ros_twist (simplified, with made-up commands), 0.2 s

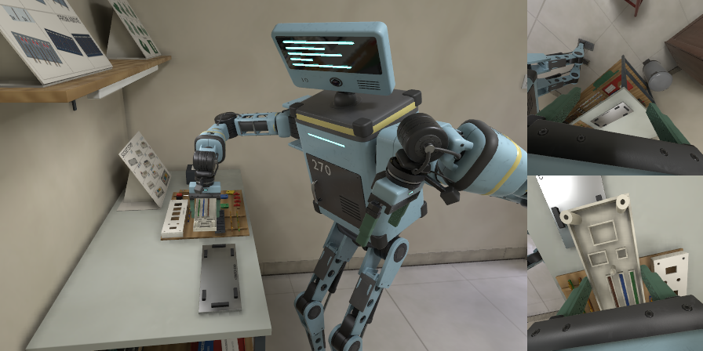R 434 -303 111, 3 0 -100, 91 -41 3, 79. L 341 401 362, 4 -25 -97, 98 18 0, 110. Base. Camera 881 819 715, -49 -79 -35, -85 52 2

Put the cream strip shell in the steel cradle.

right_twist: {linear: {x: 0.047, y: 0.229, z: -0.004}, angular: {x: -0.05, y: -0.03, z: -0.01}}
right_gripper: {position: 0.069}
left_twist: {linear: {x: 0.000, y: 0.000, z: 0.000}, angular: {x: 0.00, y: 0.00, z: 0.00}}
left_gripper: {position: 0.110}
cmd_vel: {linear: {x: 0.000, y: 0.000}, angular: {z: 0.00}}
